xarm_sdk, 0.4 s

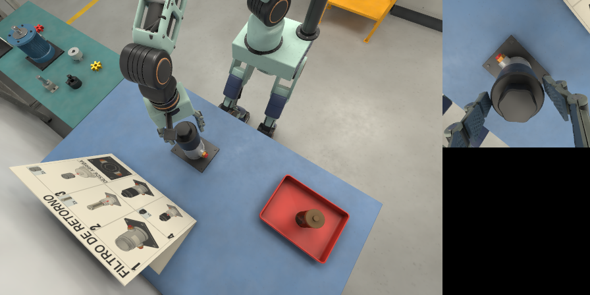R 529 -14 162, 0 0 -100, 83 -56 0, 85. Camera 673 250 721, -26 -24 -93, -52 85 -8
arm.set_servo_cartesian([529.2, -13.6, 161.6, -179.8, 0.1, 55.6])
arm.set_gripper_position(524)

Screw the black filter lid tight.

arm.set_servo_cartesian([529.3, -14.6, 161.6, -179.9, 0.1, 79.9])
